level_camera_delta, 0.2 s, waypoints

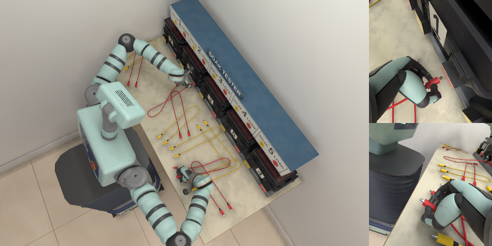R -4 1249 213, -43 89 -15, -34 0 94, 1, tips 14 29 89, 15 48 91, 5 37 59. L 53 1215 723, 62 75 -21, 46 -57 -68, 3, tips 16 -27 90, 15 -46 92, 6 -38 52. Base. Camera 1265, 2 93 38, 100 -2 0

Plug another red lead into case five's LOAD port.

R510485505507482487499t504522486i505479484m500500497 L500500500500500500497t502488495i503511493m500500500 B500500500
